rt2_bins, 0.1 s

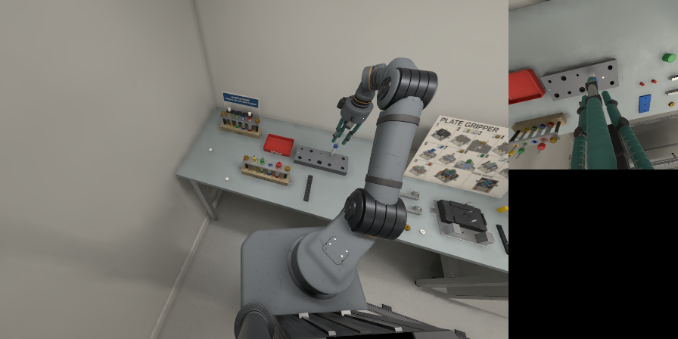R 580 -255 163, 0 1 -100, 17 -98 -1, 37. Camera 9 165 825, 54 -2 -84, -5 -100 0

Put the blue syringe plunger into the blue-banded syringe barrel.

0 128 127 126 128 128 128 182
